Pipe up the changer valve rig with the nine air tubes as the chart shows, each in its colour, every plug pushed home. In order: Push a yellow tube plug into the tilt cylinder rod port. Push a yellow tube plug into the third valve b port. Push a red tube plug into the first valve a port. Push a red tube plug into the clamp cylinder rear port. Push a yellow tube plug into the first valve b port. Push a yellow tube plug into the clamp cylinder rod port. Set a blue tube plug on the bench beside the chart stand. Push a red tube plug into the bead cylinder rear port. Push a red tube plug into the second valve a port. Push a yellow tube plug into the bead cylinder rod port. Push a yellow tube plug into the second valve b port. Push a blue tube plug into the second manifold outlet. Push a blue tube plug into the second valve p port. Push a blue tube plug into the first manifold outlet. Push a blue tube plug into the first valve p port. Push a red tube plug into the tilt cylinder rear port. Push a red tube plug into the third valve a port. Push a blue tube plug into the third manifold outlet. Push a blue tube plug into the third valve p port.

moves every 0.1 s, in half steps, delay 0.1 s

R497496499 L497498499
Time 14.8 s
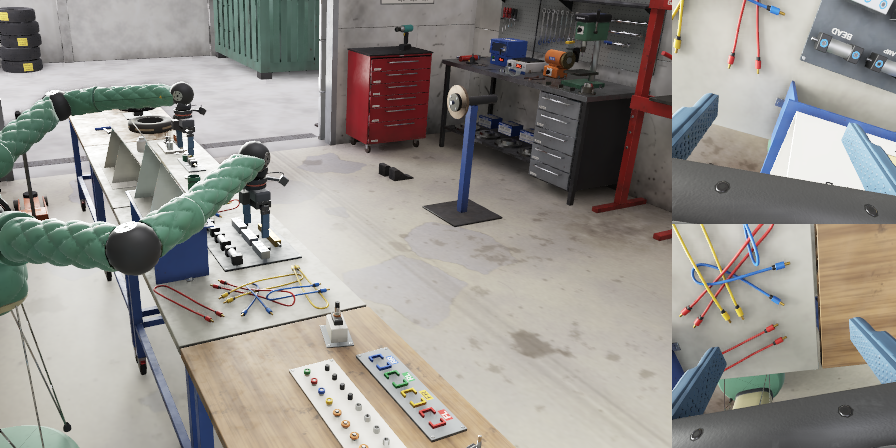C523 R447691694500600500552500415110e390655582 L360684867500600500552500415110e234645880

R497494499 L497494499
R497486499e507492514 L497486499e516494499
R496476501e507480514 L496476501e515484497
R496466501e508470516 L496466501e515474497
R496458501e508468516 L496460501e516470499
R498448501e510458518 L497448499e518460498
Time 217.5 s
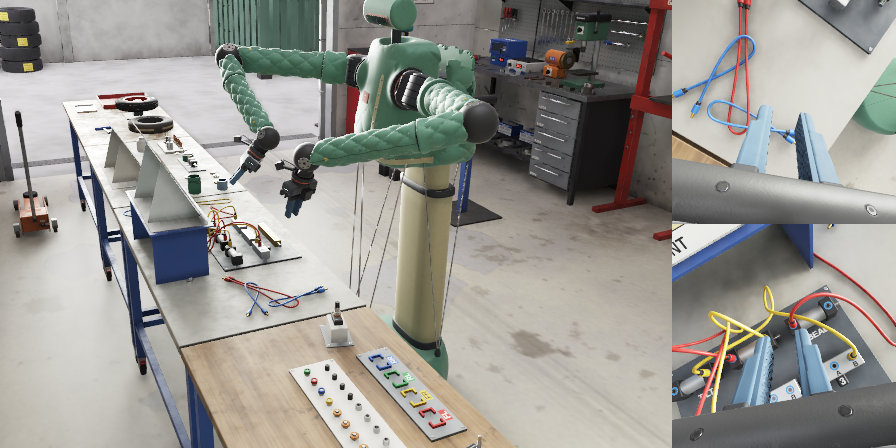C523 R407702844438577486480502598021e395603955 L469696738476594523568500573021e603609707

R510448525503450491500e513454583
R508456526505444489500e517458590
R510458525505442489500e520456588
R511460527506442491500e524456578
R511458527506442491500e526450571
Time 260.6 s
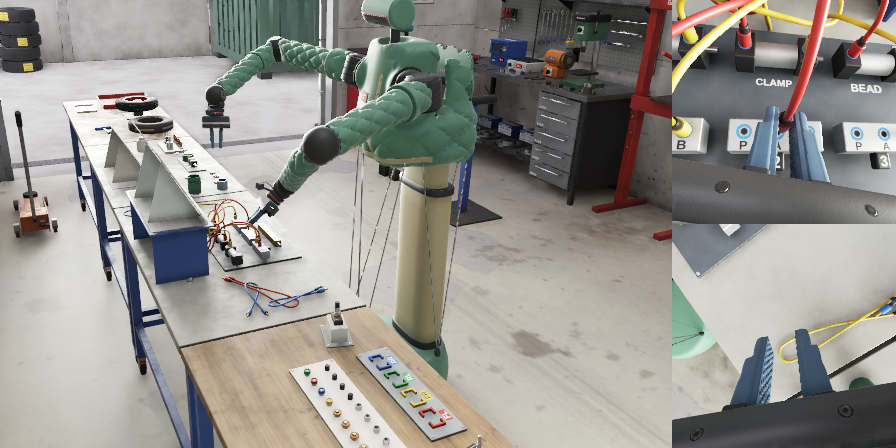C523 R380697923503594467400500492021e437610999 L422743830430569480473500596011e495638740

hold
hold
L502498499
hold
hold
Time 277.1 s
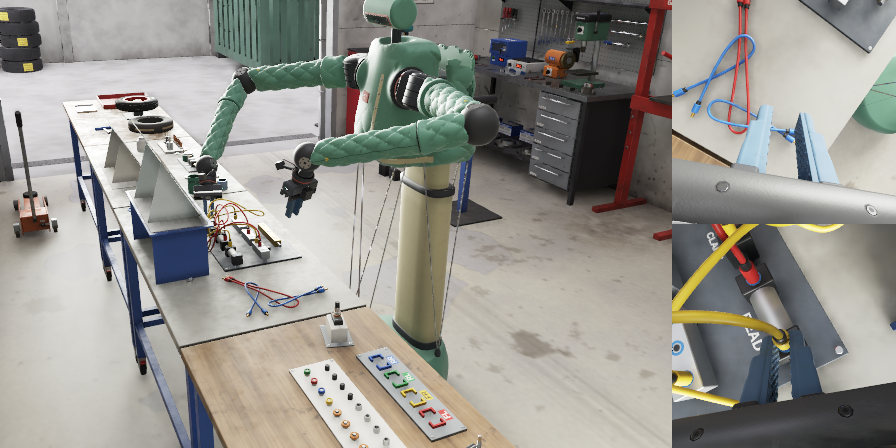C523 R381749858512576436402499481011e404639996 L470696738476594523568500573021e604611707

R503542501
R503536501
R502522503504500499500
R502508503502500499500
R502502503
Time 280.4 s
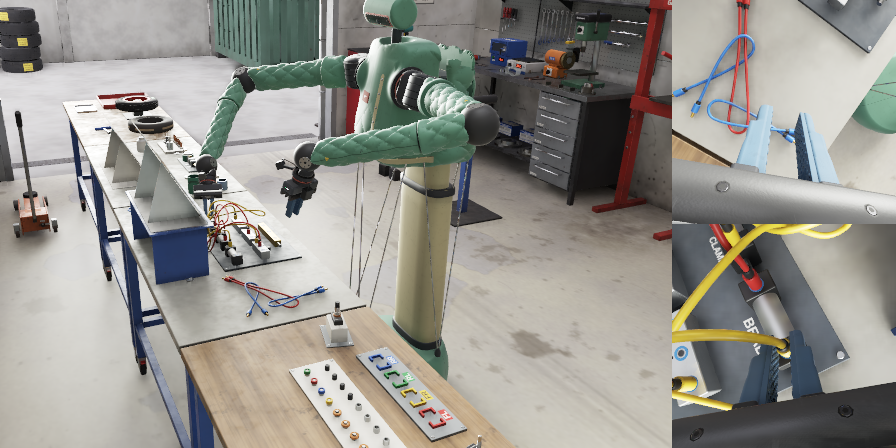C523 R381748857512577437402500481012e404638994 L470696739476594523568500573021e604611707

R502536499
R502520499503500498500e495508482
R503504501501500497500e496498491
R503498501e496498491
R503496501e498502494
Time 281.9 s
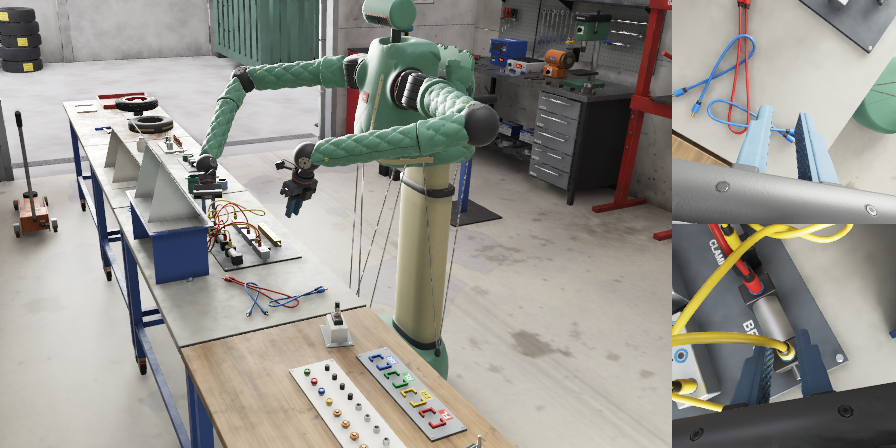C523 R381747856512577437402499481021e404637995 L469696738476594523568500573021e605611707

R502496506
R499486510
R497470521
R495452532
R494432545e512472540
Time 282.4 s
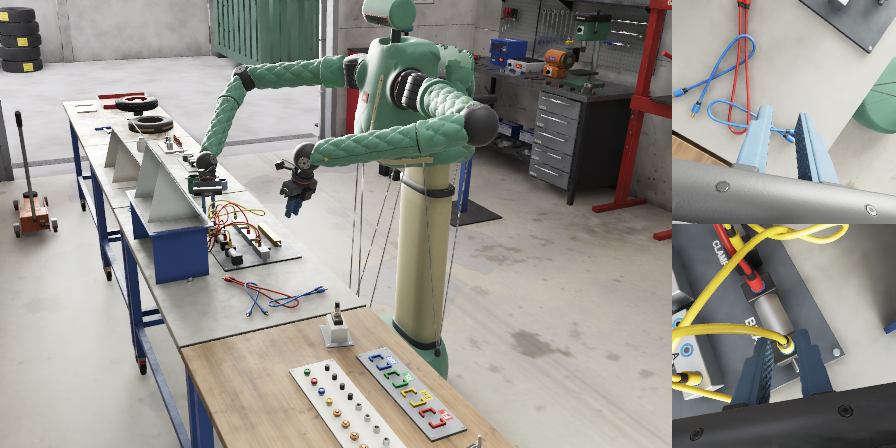C523 R381744859512577437402499481021e404636997 L469696738476594523568500573021e604611707

R491414554e519466553
R488406571e526464564
R489410580502498499500e531468568
R497412582507492500500e532462565
R512422572514484503507e522464540
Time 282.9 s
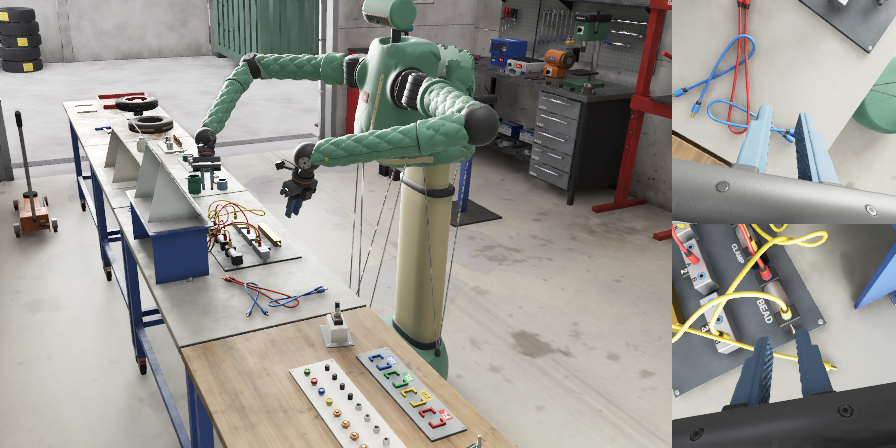C523 R378722875512577438402500481021e411625999 L469696738476594523568500573021e604611707

R530424555524474508500e510452518 Le479496497
R543428539532466512500e494444492 Le482500498
R549442527536460514500e485446474
R544450519537456519500
R531478510536456521500
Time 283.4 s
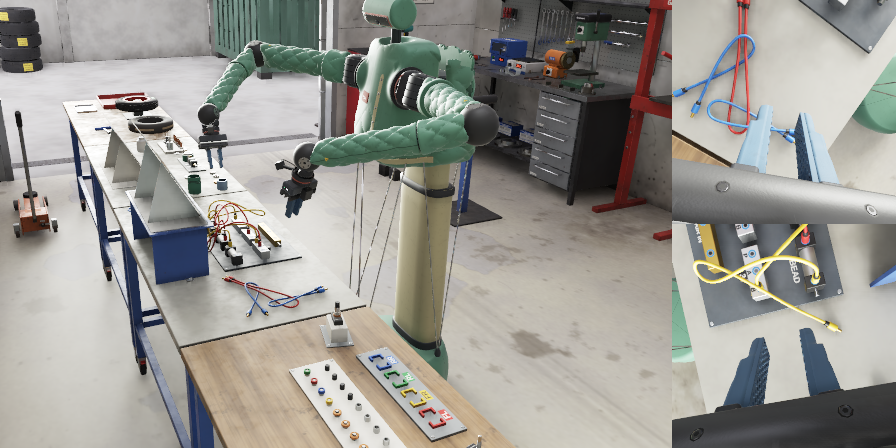C523 R386705887518591462411498455028e415612999 L469696738476594523568500573021e604612707

R517508508534456523500
R504526502532456526500e461474420
R498536501529456529500e462476415
R496538498526458531500
R495536496524458532500
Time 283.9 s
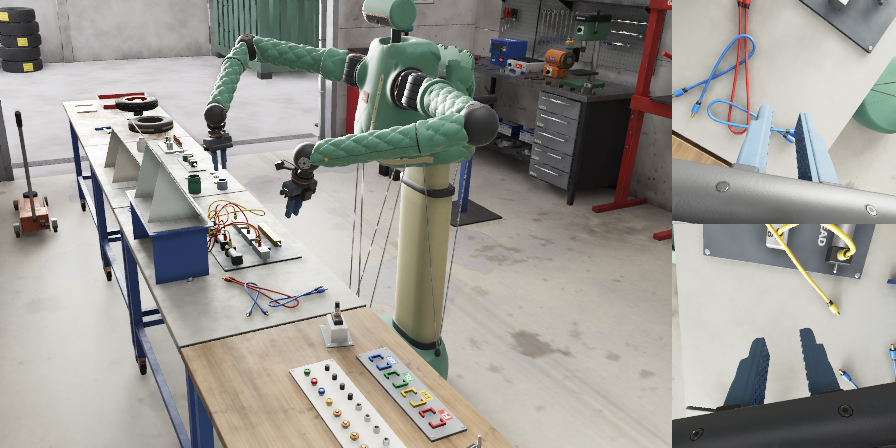C523 R389709887504600493435498424028e408603999 L469696738476594523568500573021e604612707

R493536497522458536500e474522440
R492536496518458538500e478534450
R491542494516458538500
R488544489512460535500e482540455
R484560487509460535500e483558461
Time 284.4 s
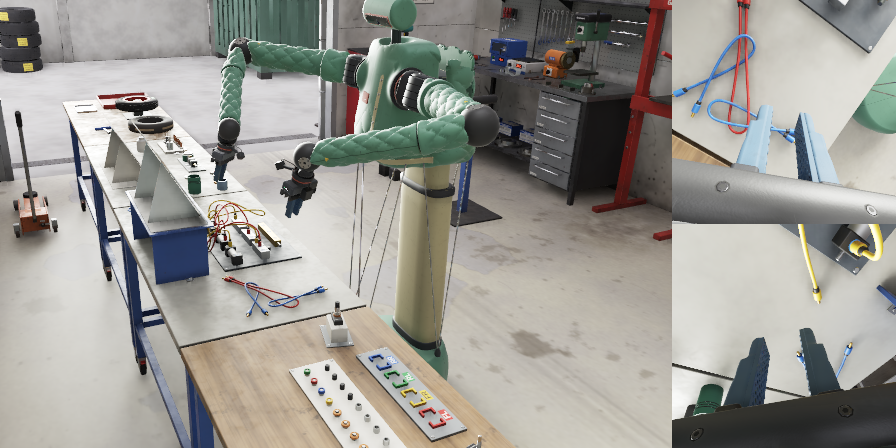C523 R386721885469595506472497404028e402608993 L469696738476594523568500573021e604612707

R477574484506464534500e484562458
R472586480503466534500
R473590477501468531500
R474578479499472527500e497586478
R479560487497478521500e503580493
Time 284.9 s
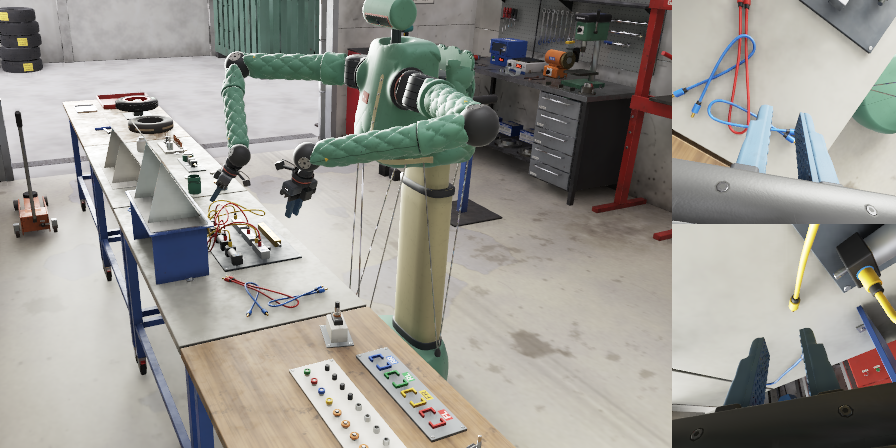C523 R379741879444583497502497400028e399624985 L469696738476594523568500573021e604611707

R489534498498488511500
hold
hold
hold
hold
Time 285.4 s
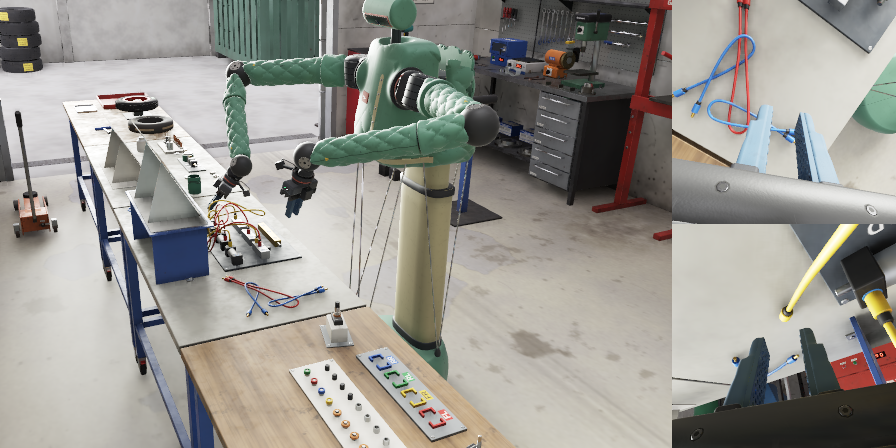C523 R378746878440580493507497400028e400629985 L469696738476594523568500573021e604612707

hold
R501500504
hold
hold
hold
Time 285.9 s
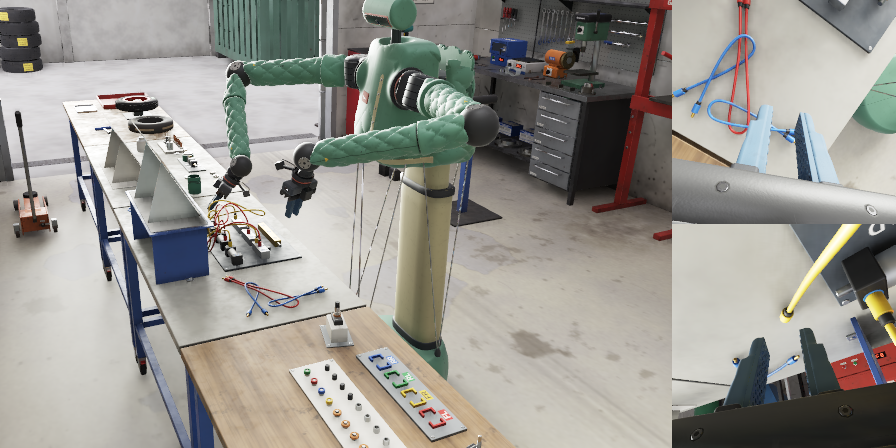C523 R378746878440580493507497400028e400629985 L469696738476594523568500573021e604612707

R486510500498502501496
R469522497496504501500
R458534495494506499500
R458536495494508499500
R471536496496506501500
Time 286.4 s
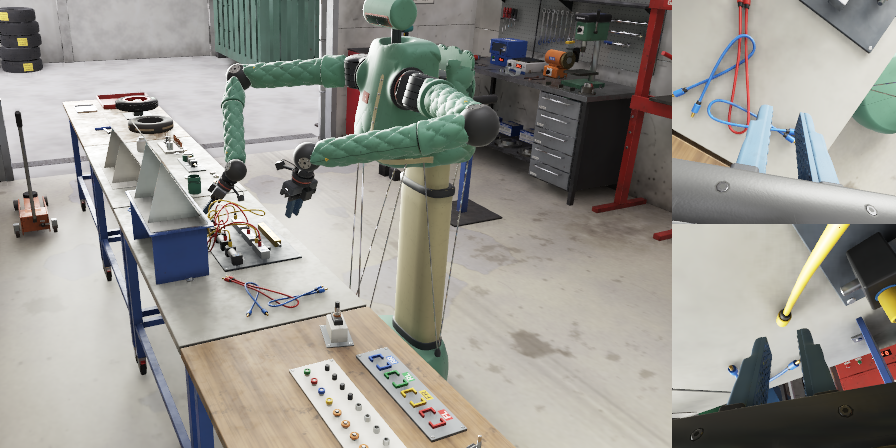C523 R371752877440580493504494400024e400632984 L469696738476594523568500573021e604612707

R482534498
R491528501
R495522503
R499510503
R501502502
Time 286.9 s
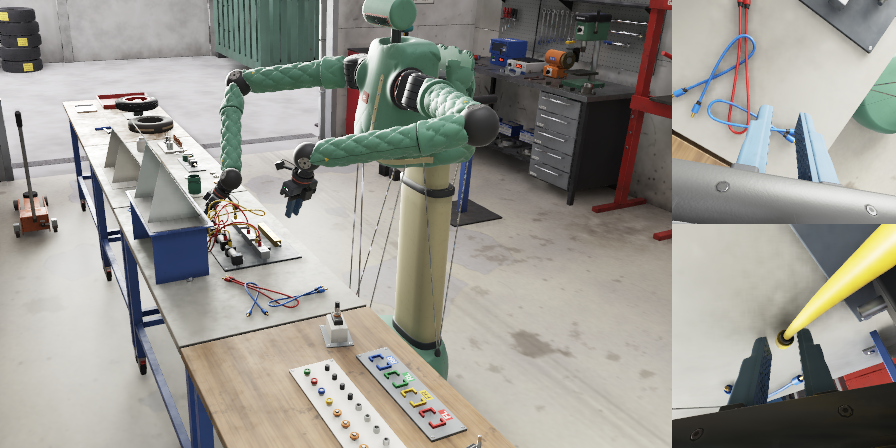C523 R367760876440580493502493400024e400638981 L469696738476594523568500573021e604612707

hold
R501498502500500500475
hold
hold
hold
hold
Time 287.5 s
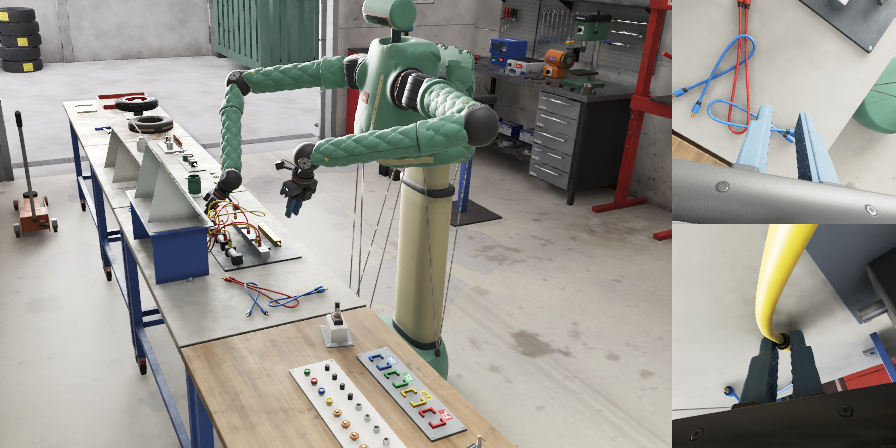C523 R367760876440580493502493400012e400638981 L469696738476594523568500573021e604612707

hold
hold
hold
R498476511502502499500
R493450519505506497500e496466501
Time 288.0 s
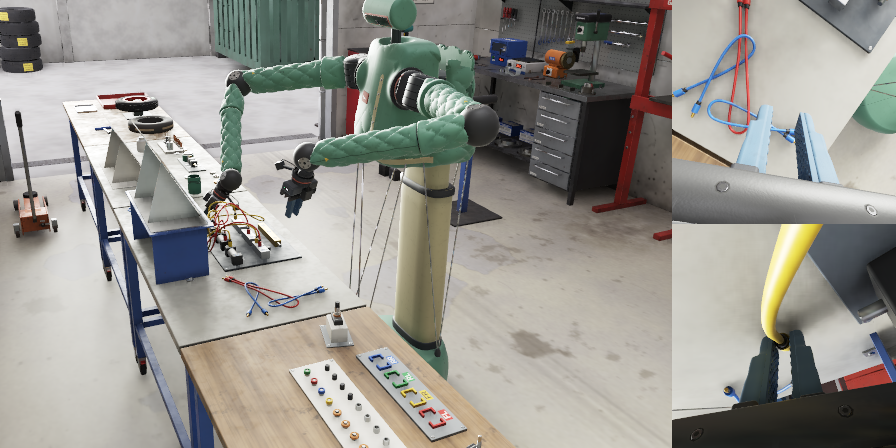C523 R367760876440580493502493400012e400638981 L469696738476594523568500573021e604612707

R488424525508512494500e494448502
R488412525509518492500e495446503
R487404523505526487500e497450502
R486398522503536483500e498450504
R482394519498546479500e498452501
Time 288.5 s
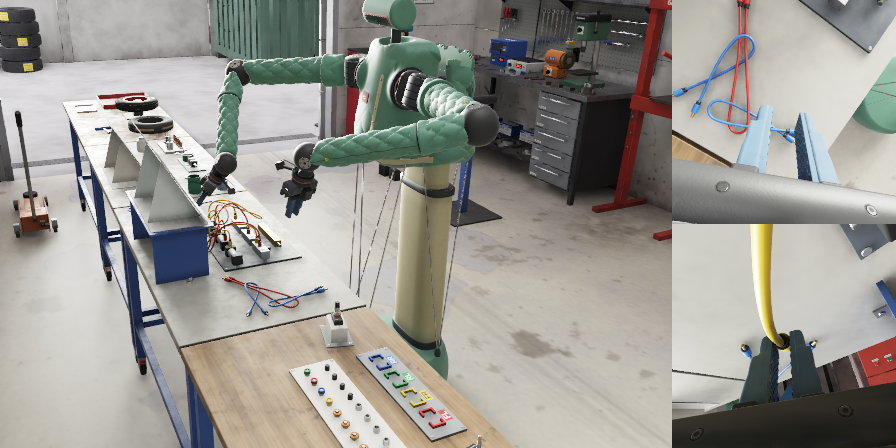C523 R364739882446584506486498401012e399623986 L469696738476594523568500573021e604612707

R483394518494550477500e499458503
R484394516492552477500e502464506 Le482500498
R486392514490552478500e503470508
R486390512487554480500e504472509
R488392511485552481500e504472509
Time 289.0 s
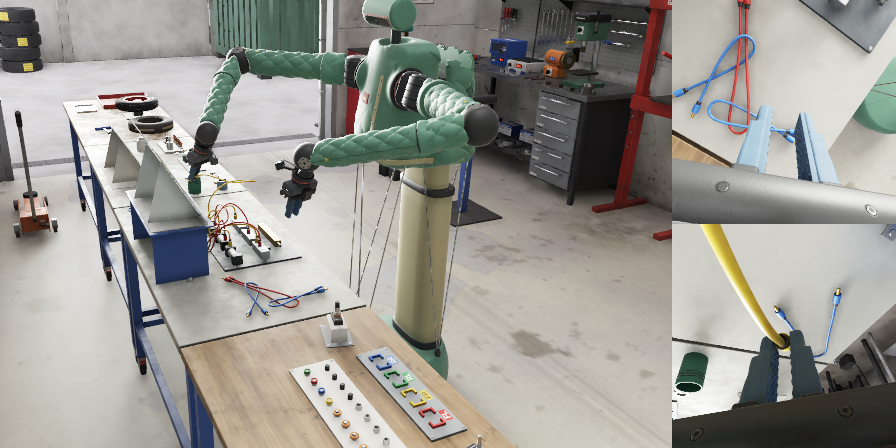C523 R360715885468593519448500415012e401614990 L469696738476594523568500573021e604612707

R496402505482552481500e504480509
R507412500481552482500e504484509
R533436488480552485500
R554456476478550486500
R569470470475550488500
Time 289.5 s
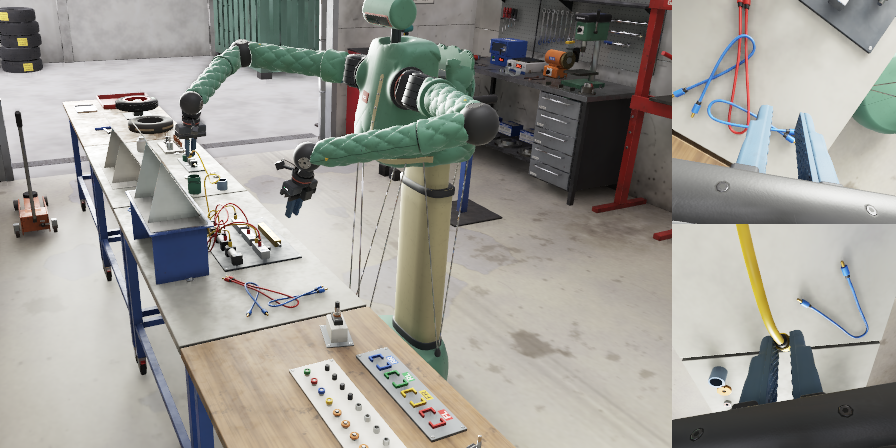C523 R361692885491599514415499447012e403608996 L469696738476594523568500573021e604611707

R576474466473552489500
R579476464473552492500e506508516
R579476464472552495500
R576476463473550499500
R574476463473548499500
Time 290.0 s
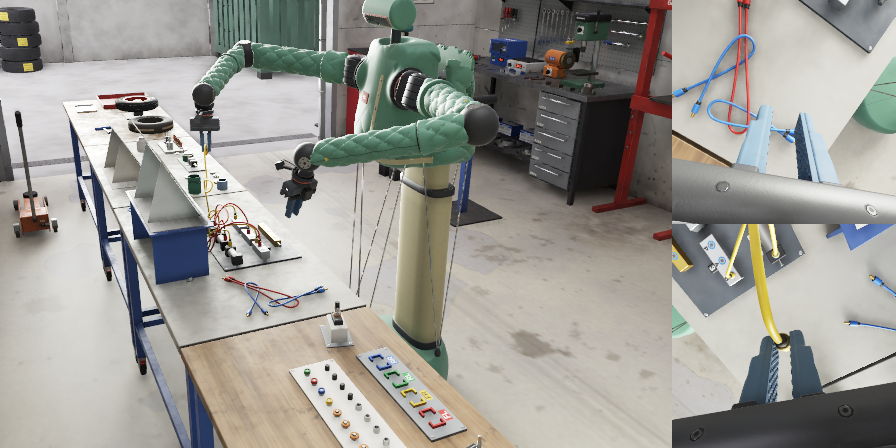C523 R382685874500600491400500495012e406610999 L469696738476594523568500573021e604611707

R574478463472550502500
R570482465472550505500
R568502461473546506500e497514495
R561526459476540507500
R549560455481532508500
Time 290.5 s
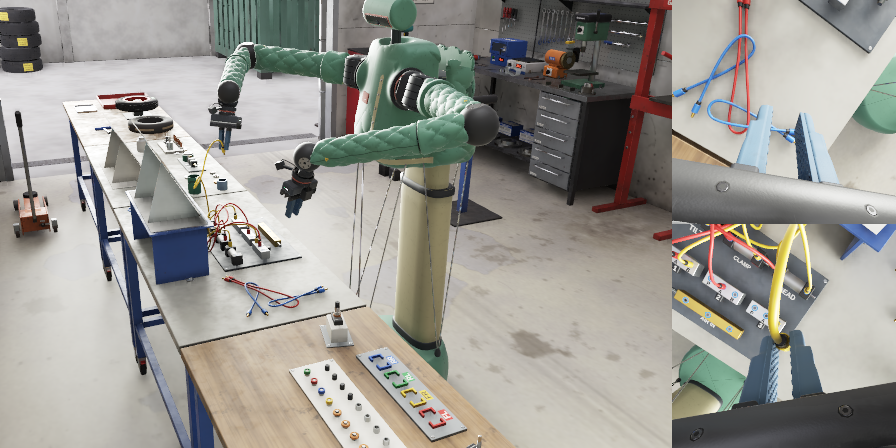C523 R398682865489595471406500534012e407613999 L469696738476594523568500573021e604611707

R543590452483526507500
R539604450486522507500e478574438
R540612449484522508500e480582434
R539610450484520508500e486592432
R540610452484520508500e492602431
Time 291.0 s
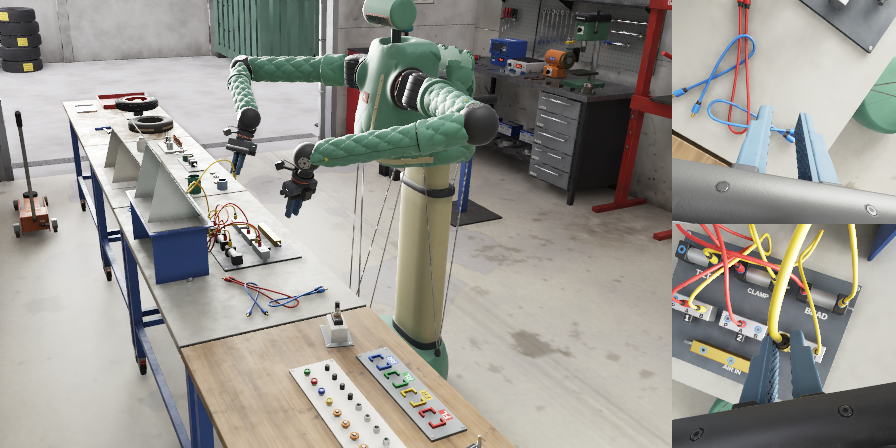C523 R410707850474588461418501557012e402632992 L469696738476594523568500573021e604611707

R538612453487520509500e497608427
R536608457488520511500e504608430
R528598467491516508500e510596443
R519584478493510507500e513576458
R509566489e510552472
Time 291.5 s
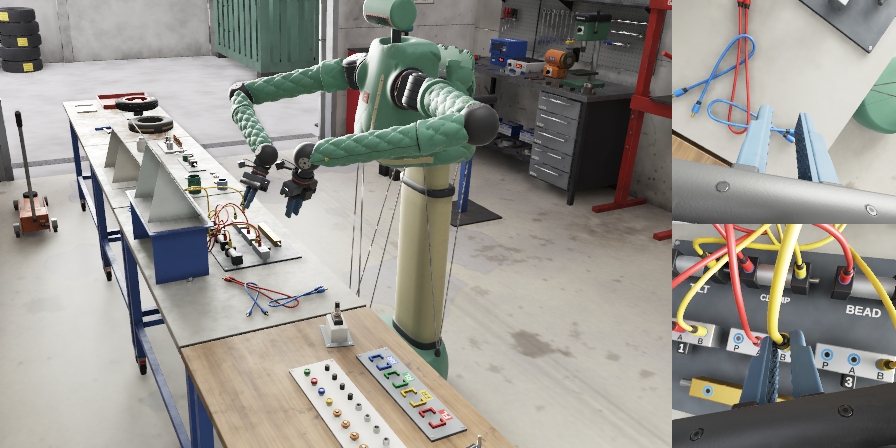C523 R418735839462582458428502569012e403657978 L469696738476594523568500573021e604611707

R504548499498502501500
R502522503
hold
hold
hold
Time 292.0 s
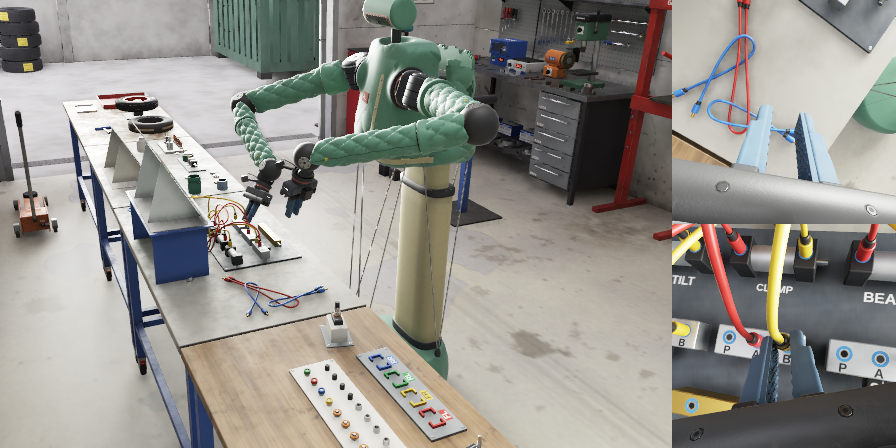C523 R419743838460581457429502570012e404661976 L469696738476594523568500573021e604611707

hold
R498506501498502501500
R498514501497502502500
R501514502
R501508502
R502510503
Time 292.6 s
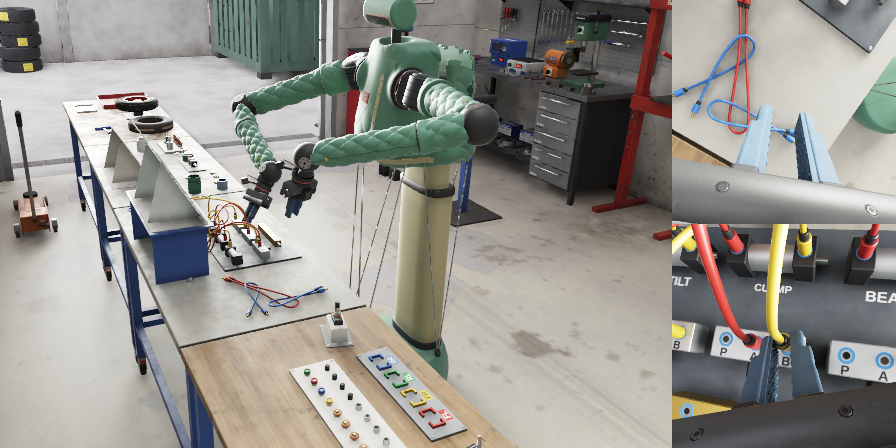C523 R419746838459580457429502571012e405663976 L469696738476594523568500573021e604611707

R502514503
hold
hold
hold
R498512501
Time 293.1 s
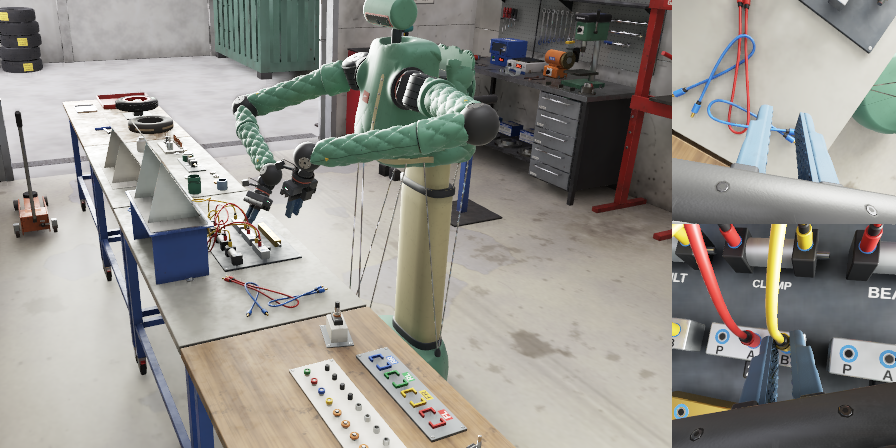C523 R419748838459580457429502571012e406665976 L469696738476594523568500573021e604611707

R498522501e499506484
R498536501503500498500
R497544499504500495500
R497544499
R498532501
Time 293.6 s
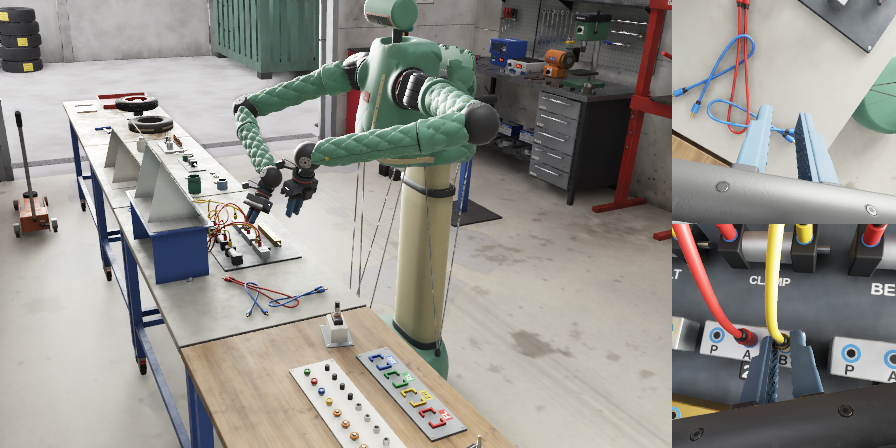C523 R419750838459580457429502571012e406666975 L470696739476594523568500573021e603611707

R498518501502500496500
R499504503501500497500
R499498503
R499494503
R501494502500500500500
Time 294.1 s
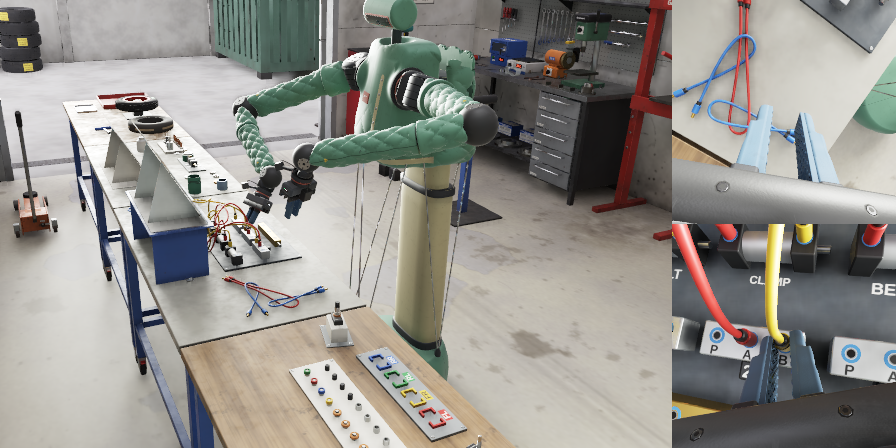C523 R419750838459581457429502570012e406666976 L469697738476594523568500573021e603611707

hold
hold
hold
R501494502498500501510 L519512504493488493500
R501494502498500501509 L538530506487476485500
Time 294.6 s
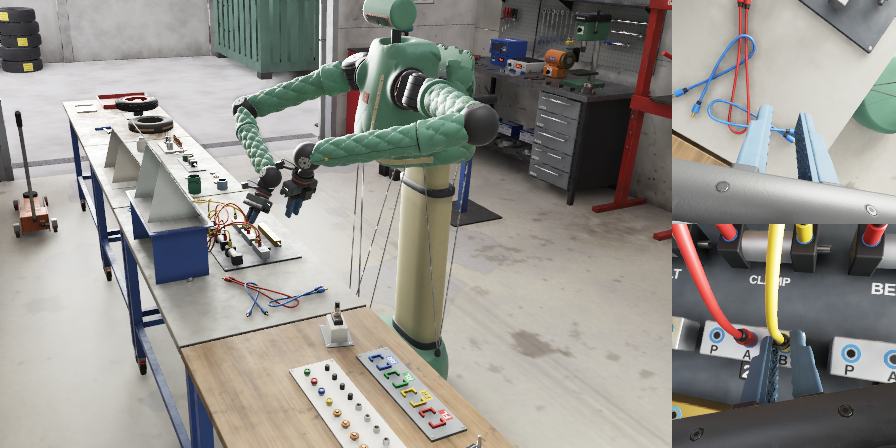C523 R419750838459581457429502571012e406666976 L469696738476594522568500573021e604611707

R502492503e496494491 L554544509483466478500
R504484507 L562550509482460473500
R510472515 L562554506482456469500
R517454522 L553556503484454465500e447516492
R523432530 L534552497487454466500
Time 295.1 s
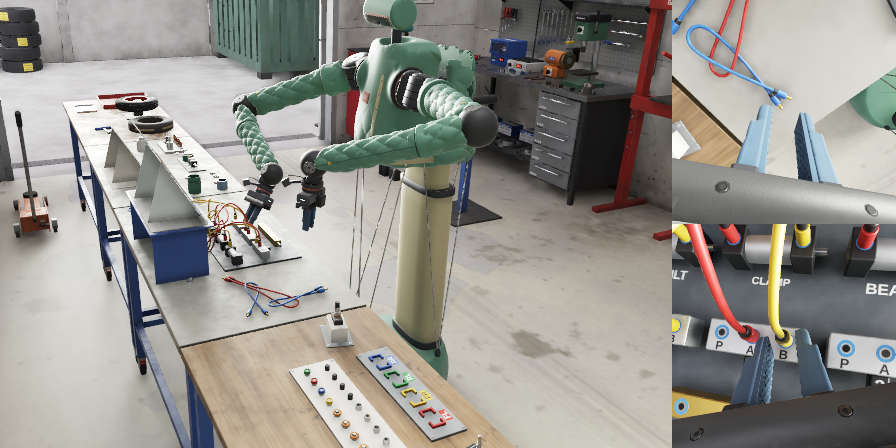C523 R421746839459580457429502571021e406664977 L484709739494600503540500592021e603612707

R522418540502498499500e492452532 L520552491491456465500
R505410557503490498500e494428555 L514548488493456464500
R485416571505482497500e500416579 L511546488494456463500
R465426588507476496500e512406603 L509546489499456462500
R450430601508470494500e523392620 L509546492502454463500
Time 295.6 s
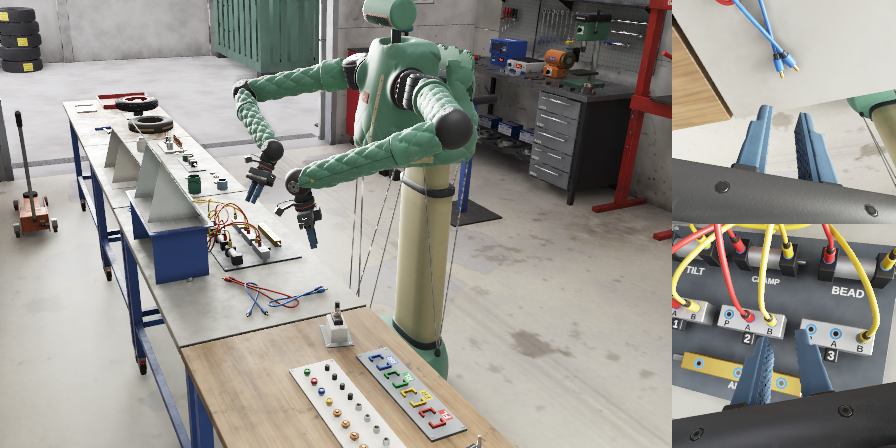C523 R421726852464582455423502564021e405651991 L488723736526596500500500600021e586614705

R439442606510466493500 L510546493505454465500
R434446610510466493500 L507548493508454466500
R433452612513466494500 L501548490511456466500
R435458611514464496500e550430589 L492550488514456467500
R432458613512464497500e554442584 L481554482517456467500
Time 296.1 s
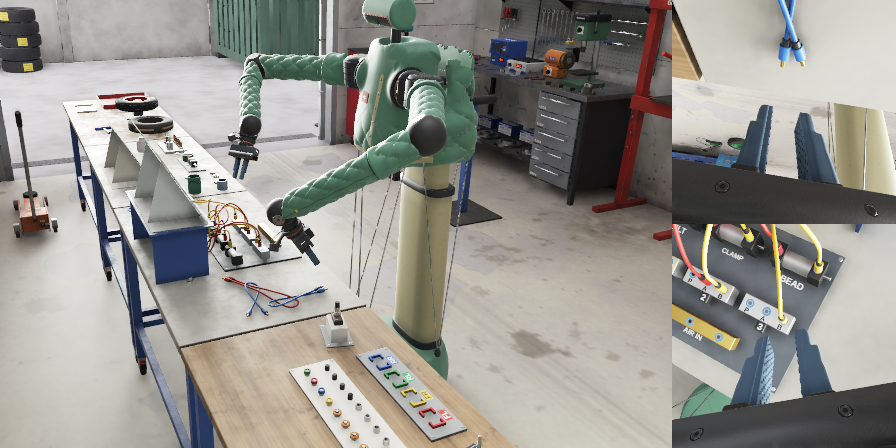C523 R406712880482588455408501539021e416627999 L489736733551583523460500592021e568620706

R433460612512466497500e552462571 L472554480516458470500
R434460614513464498500 L471548481517462474500
R440460608512464499500 L476538485514470481500
R443460601512468499500 L486522490509482492500
R447460593512470499500
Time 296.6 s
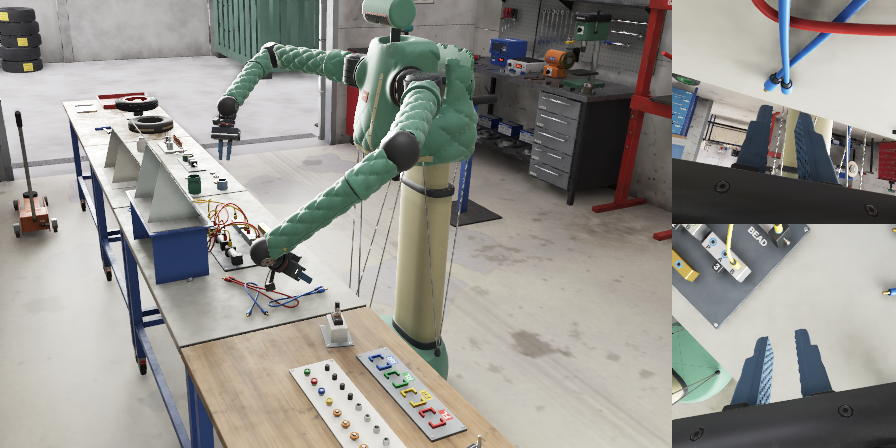C523 R389703908497592461400500509021e431617999 L482748729557565551433500574021e552632710

R454464579510474501500e516488513
R468472563508480502500
R482482534
R492492513503496501500
hold
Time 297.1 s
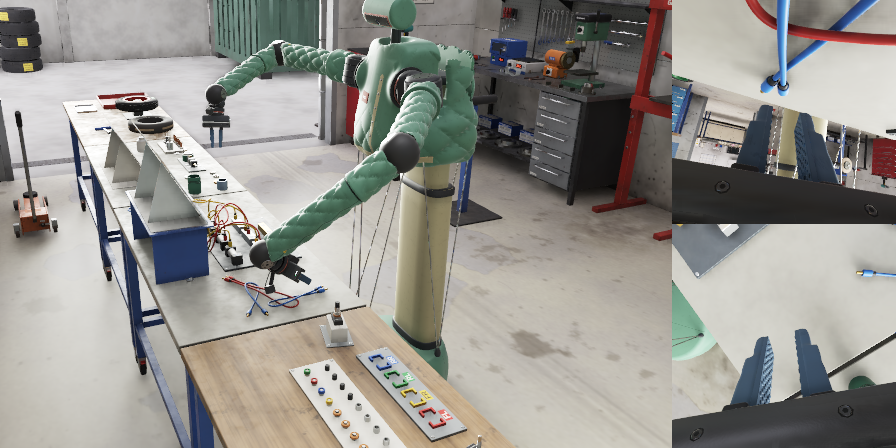C523 R380696924502594467400500493021e439615999 L482748729556565552432500573021e551634710

hold
L503498501
hold
R507496500
R506496498 L504496499
